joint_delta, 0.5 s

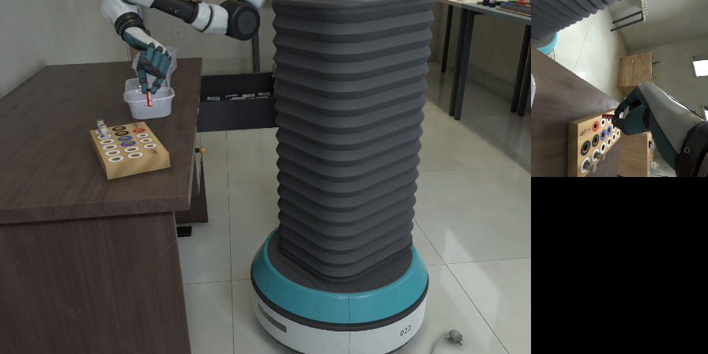R joints 29 4 88 58 -106 -117, 521 -98 848, 44 37 -82, -59 81 5, 0, tips 15 37 124, 16 55 126, 6 45 63, -10 42 56, -22 42 51. Torso joints 343. Base. Camera 977 961 1141, -53 -73 -42, -80 60 -3

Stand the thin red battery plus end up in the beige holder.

R562455350412582429500t502512496i502488495m500500500r500500500l500500500 B500500500
